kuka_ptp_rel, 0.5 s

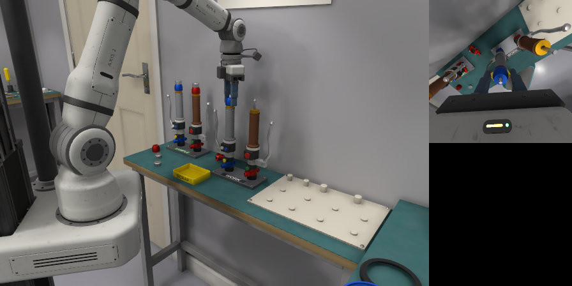R joints -35 19 97 0 65 27, 480 292 262, -1 0 -100, 14 -99 0, 44. Torso joints 419. Camera 223 -719 499, 18 92 -35, 98 -20 0

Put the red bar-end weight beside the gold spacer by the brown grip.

PTP_REL {A1 -1.07, A2 -2.13, A3 -4.23, A4 0.14, A5 6.86, A6 0.06}
GRIP(46.7)
